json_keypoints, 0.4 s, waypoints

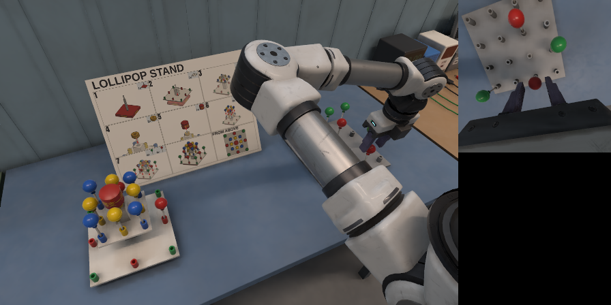R 504 -370 97, 16 -5 -99, -30 -95 0, 42. Base. Camera 299 259 636, 56 -42 -72, -61 -79 -2
{"arm": {"points": [484.4, -364.4, 215.4, 513.0, -340.3, 97.2, 494.5, -399.8, 97.0]}, "base": [0.0, 0.0, 0.000]}

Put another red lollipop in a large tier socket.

{"arm": {"points": [484.9, -363.8, 202.8, 513.1, -341.3, 84.6, 495.5, -398.0, 84.5]}, "base": [-0.1, 0.0, 0.000]}
